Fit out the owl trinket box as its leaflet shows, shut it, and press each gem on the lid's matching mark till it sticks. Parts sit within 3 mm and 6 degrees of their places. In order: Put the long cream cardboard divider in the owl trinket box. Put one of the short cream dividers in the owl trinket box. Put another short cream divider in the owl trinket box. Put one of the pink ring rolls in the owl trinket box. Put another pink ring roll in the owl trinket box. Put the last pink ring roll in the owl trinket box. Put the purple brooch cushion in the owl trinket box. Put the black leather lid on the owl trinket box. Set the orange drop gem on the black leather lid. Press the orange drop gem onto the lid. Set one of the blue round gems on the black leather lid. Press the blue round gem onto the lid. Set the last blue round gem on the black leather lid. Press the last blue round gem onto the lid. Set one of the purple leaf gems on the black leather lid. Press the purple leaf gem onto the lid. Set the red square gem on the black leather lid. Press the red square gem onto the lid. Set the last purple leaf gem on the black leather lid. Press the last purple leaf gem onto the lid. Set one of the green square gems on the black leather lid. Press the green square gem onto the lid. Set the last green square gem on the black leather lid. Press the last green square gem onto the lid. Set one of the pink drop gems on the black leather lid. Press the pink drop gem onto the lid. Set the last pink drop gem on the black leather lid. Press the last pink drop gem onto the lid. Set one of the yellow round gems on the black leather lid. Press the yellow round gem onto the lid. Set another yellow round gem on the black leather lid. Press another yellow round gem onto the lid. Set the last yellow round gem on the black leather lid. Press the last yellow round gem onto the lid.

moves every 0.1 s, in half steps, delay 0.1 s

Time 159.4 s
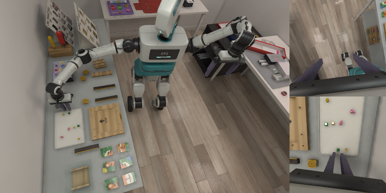C558 R390770377500600500401500483021e419704447 L630676402500600500401500489128e661634466

R505540479
R502536490
R499522498
hold
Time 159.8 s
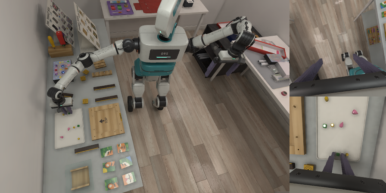C558 R390777374500600500402500482026e422708442 L630676402500600500401500489128e661634466

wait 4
R500500500500500500487
hold
hold
hold
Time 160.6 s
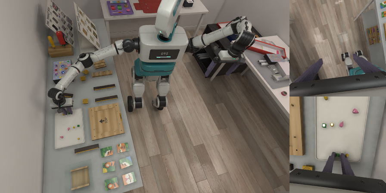C558 R390778374500600500402500481026e422709442 L630676402500600500401500489128e661634466

hold
hold
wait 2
R500476500
R499450503
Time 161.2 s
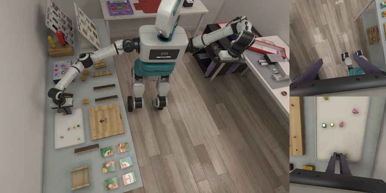C558 R390778374500600500402500482015e422709442 L630676402500600500401500489128e661634466

R496426518500498500500
R492416540500494500500
R484438572500488500500
R479470602500484500500e478362595
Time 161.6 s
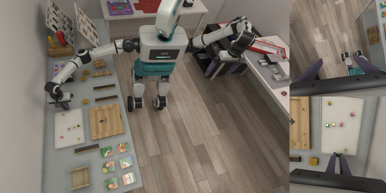C558 R389764378500600500402500479015e419701448 L630676402500600500401500489128e661634466

R478486616502484499500e499352593
R476490626501486497500
R476494626499484498500
R473496625499484498500
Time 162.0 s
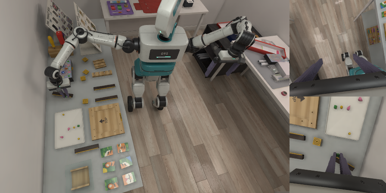C558 R385759402499600500405499468015e417673467 L630676402500600500401500489128e661634466

R473494625501484497500
R475494624502482499500
R474494622502482499500
R474496622502486499500
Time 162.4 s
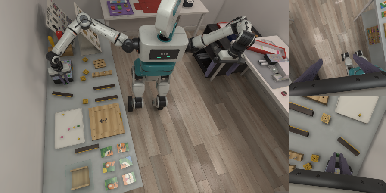C558 R379758430499600499410499456015e423661484 L630676402500600500401500489128e661634466

R474496622502490499500
R472498623e523502560
R471500621502502499500e521510557
R470504620500510500500
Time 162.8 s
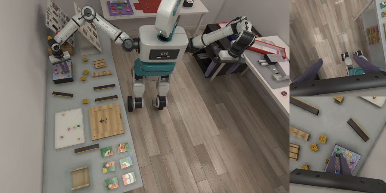C558 R373757457500600499414500449015e428659498 L630676402500600500401500489128e661634466

R471506612501520502500
R474508600503528501500
R478508575502528499500
R484506551502524499500
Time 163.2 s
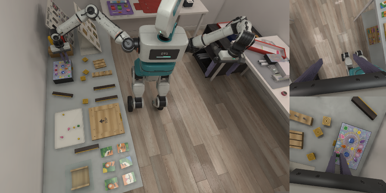C558 R367758481500600499408499461015e432662507 L630676402500600500401500489128e661634466

R492504527503514501500
hold
R498500501
hold
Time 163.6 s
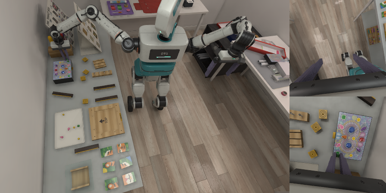C558 R365759488500600500404500472015e431663508 L630676402500600500401500489128e661634466

R500502500
R500512500
R500524500
R500526500
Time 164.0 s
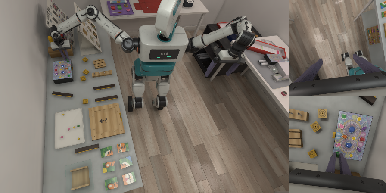C558 R365761488500600500404500472015e431664507 L630676402500600500401500489128e661634466

R500522500
R500512500
R500504500
hold
